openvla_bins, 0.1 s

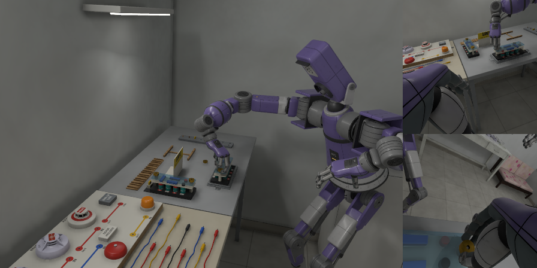R 89 159 1535, -3 94 35, 70 27 -66, 17, tips 15 30 124, 24 61 125, 7 63 126, -10 41 61. L 459 165 1125, 6 71 70, 97 14 -21, 96, tips 15 12 123, 21 -106 124, 4 -106 125, -13 -107 122. Base. Camera 1582, 5 -94 -35

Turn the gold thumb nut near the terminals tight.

128 129 128 125 165 142 4 128 128 128 128 128 128 128 128 128 128 128 128 128 128 128 128 128 128 255 128 128 128 128 128 128 128 128 128 128 128 128 128 128 128
